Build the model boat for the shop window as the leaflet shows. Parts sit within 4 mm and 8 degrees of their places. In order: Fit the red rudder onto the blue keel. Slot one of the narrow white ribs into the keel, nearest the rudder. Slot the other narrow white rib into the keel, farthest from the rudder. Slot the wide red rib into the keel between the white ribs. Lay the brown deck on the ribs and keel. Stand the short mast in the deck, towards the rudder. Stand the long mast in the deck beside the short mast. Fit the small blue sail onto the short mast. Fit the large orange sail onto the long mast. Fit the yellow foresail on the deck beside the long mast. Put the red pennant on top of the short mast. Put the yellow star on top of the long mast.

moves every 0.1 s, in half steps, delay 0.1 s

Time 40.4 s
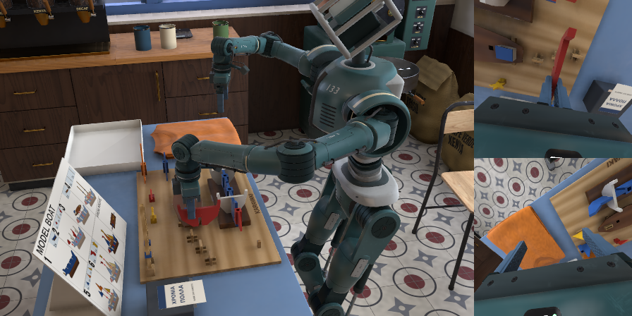C530 R482680650500600500490500401110e526641709 L462704518499600501521501402007e529642484

L527476588
L528492597
L530498599e477486536
L530498599e474488542
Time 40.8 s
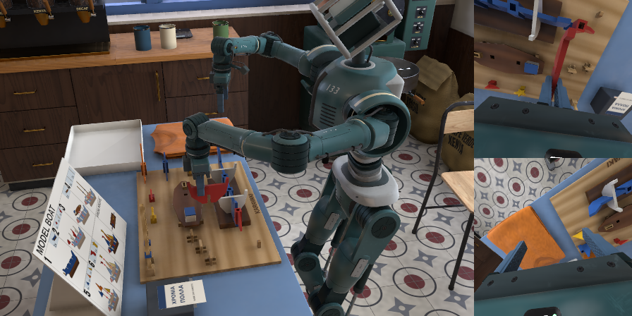C530 R482680650500600500490500401110e526641709 L469697539499600500521500402007e526639489

L530496597
L532496597502502498500
L532496597
L529504591
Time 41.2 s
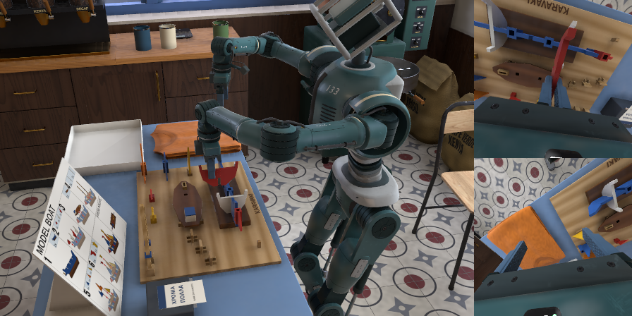C530 R482680650500600500490500401110e526642709 L476697561500600500520500402007e521637499

L524516580
L517524558
L508526527
L502522506
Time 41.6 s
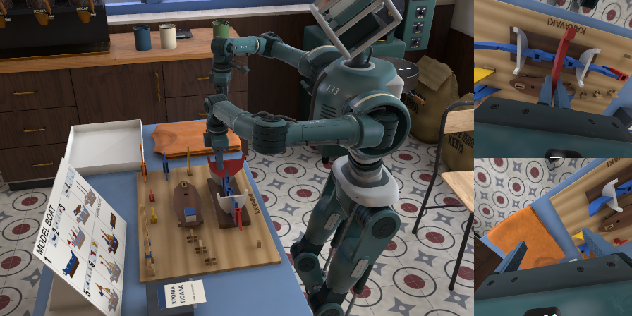C530 R482680650500600500490500401110e526642709 L480701576500600500520500402007e516638510

hold
hold
hold
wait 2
L500500498
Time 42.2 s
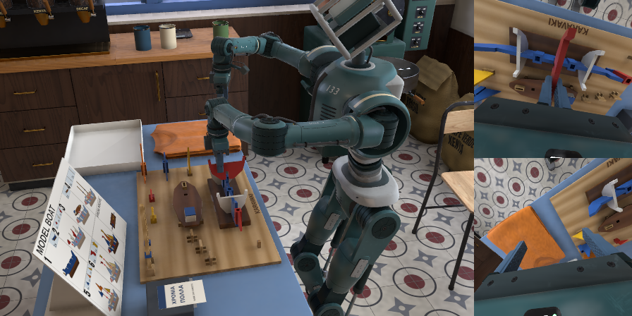C530 R482680650500600500490500401110e526642709 L480703576500600501520501402007e516640510

hold
hold
hold
L500506500
L500514500498498500500
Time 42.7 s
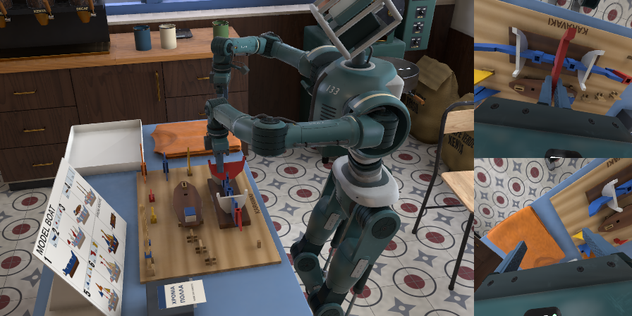C530 R482680650500600500490500401110e526642709 L480703576500600501520501402007e516640510

L500520502
L500524502
L500528500
L502528500
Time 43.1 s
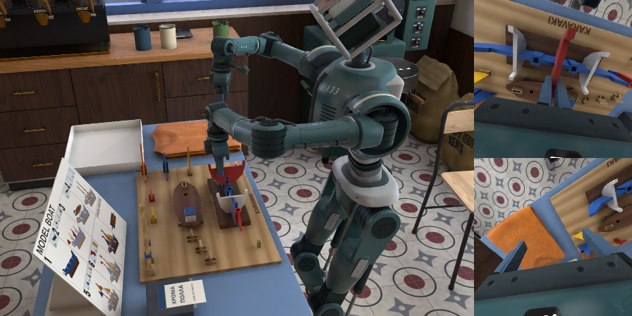C530 R482680650500600500490500401110e526642709 L480707576500600500521500402007e515641511

L502522500
L500516500
L500510500
hold
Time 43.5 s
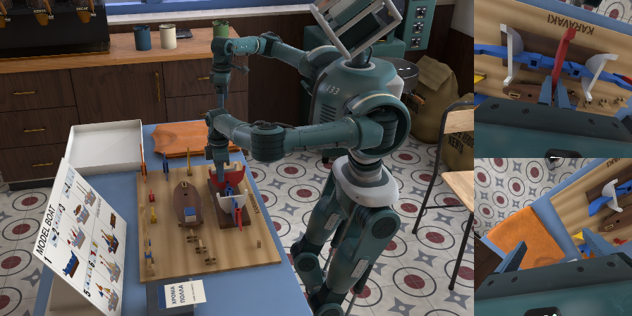C530 R482680650500600500490500401110e526642709 L480712576500600500521500402007e515644511

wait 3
L498502500
L498504500
L500508500
L500510500
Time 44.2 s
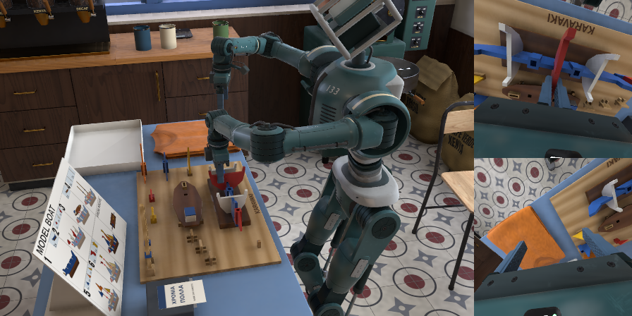C530 R482680650500600500490500401110e526642709 L480713576500600500521500402007e515645511

L500510500
L500510500
L500512500
L500512500
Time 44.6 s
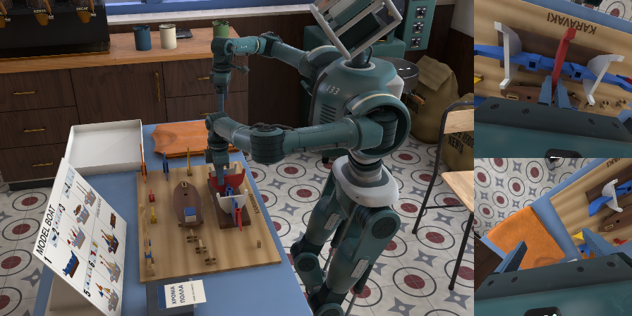C530 R482680650500600500490500401110e526642709 L480715576500600500521500402007e515646511

L500512500
L500510500
L500510500
L500510500
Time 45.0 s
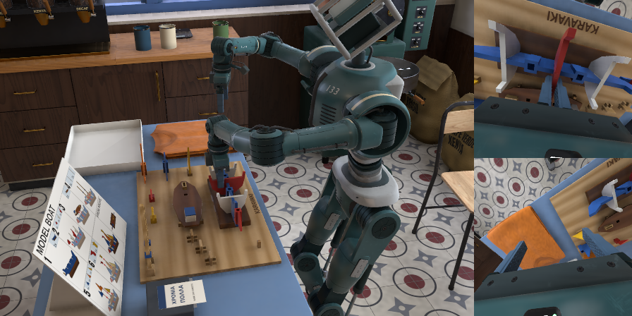C530 R482680650500600500490500401110e526642709 L480718576500600500521500402007e515647512

L502510500
L502510500
L500512500
L500510500
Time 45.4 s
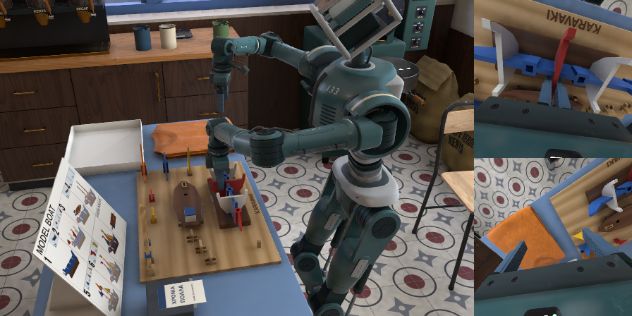C530 R482680650500600500490500401110e526642709 L480720576500600500521500402007e515648512

hold
hold
L502500500500500500540
L502500500500500500540
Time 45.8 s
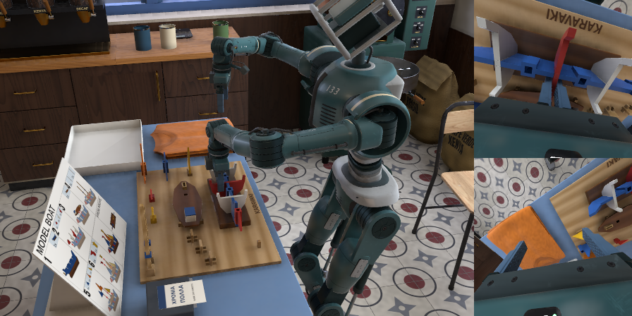C530 R482680650500600500490500401110e526642709 L480721576500600500521500402007e515649512

L500500500500500500540
L498500500500500500540
L500500500500500500534
hold
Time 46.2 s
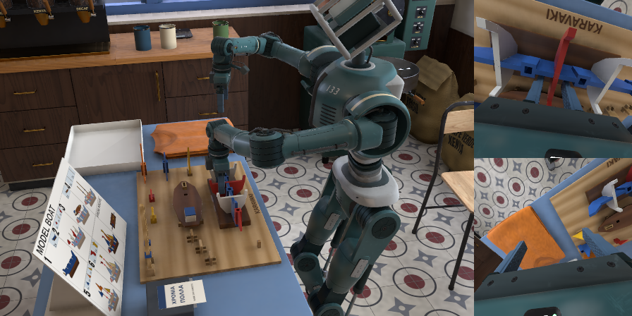C530 R482680650500600500490500401110e526642709 L480721576500600500521500402039e515649512

L500500500
hold
hold
hold
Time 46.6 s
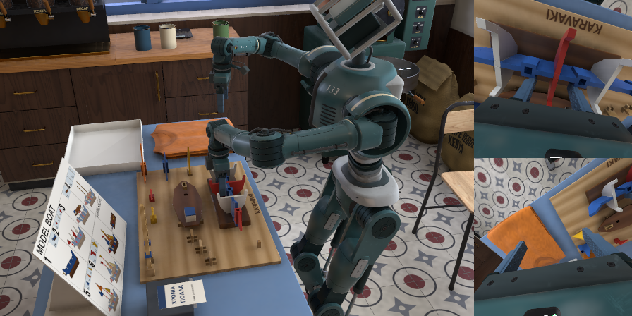C530 R482680650500600500490500401110e526642709 L480721576500600500521500402060e515649512

L500492500
L500480500
L498460500
L498436500e502458494
